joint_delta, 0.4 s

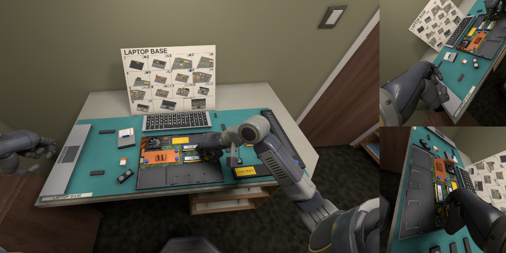R joints 56 36 -74 109 55 -81 -25, 420 -102 880, 0 0 -100, 50 87 0, 0, tips 18 36 105, 19 56 106, 6 43 70, -9 40 61, -21 39 56. L joints 99 67 -59 118 91 -91 -12, 349 356 1042, 0 0 -100, -90 43 0, 7, tips 18 -31 106, 18 -63 108, 6 -44 74, -10 -40 66, -21 -39 60. Torso joints 572. Base. Camera 110 -6 1430, 65 -6 -76, -9 -100 0

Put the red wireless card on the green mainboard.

R497614596434678428375520t499486502i498514502m500500504r500500503l500500504 L500500500501500500500501t500501500i500500500m500500500r500500500l500500500 B500500500
